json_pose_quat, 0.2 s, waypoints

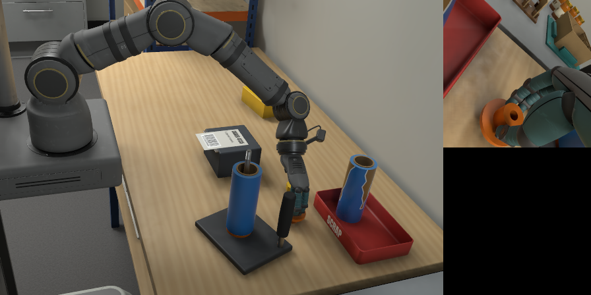R 528 -245 40, 1 -1 -100, -20 -98 0, 21, tips 13 22 104, 20 55 106, 6 55 105. Base. Camera 71 -968 707, 30 79 -54, 95 -30 8
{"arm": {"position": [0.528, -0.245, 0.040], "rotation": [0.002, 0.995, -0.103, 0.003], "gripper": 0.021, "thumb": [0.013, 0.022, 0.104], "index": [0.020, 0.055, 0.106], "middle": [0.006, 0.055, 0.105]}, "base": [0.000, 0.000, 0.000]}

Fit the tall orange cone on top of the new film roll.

{"arm": {"position": [0.527, -0.245, 0.046], "gripper": 0.006, "thumb": [0.014, 0.035, 0.101], "index": [0.019, 0.048, 0.104], "middle": [0.005, 0.049, 0.103]}}
